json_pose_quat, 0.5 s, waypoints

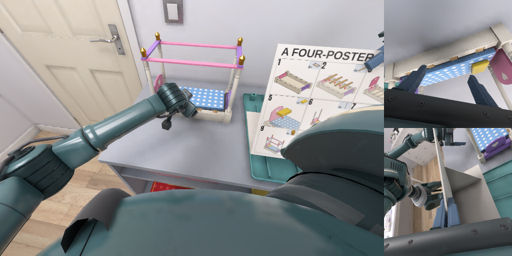R 218 -556 327, 10 76 -65, 70 -51 -49, 3. L 519 -219 101, 56 -44 -71, 82 44 37, 88. Base. Head -27 49. Camera 99 -35 494, 58 -29 -76, -45 -89 0
{"right": {"position": [0.218, -0.556, 0.327], "rotation": [0.368, -0.846, -0.327, -0.204], "gripper": 0.003}, "left": {"position": [0.519, -0.219, 0.101], "rotation": [0.382, 0.529, 0.758, -0.021], "gripper": 0.088}, "base": [0.000, 0.000, 0.000], "head": [-0.467, 0.862]}

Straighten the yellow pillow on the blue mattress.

{"right": {"position": [0.218, -0.556, 0.328], "rotation": [0.370, -0.846, -0.327, -0.203], "gripper": 0.000}, "left": {"position": [0.538, -0.174, 0.105], "rotation": [0.449, 0.379, 0.801, -0.109], "gripper": 0.069}, "head": [-0.464, 0.862]}
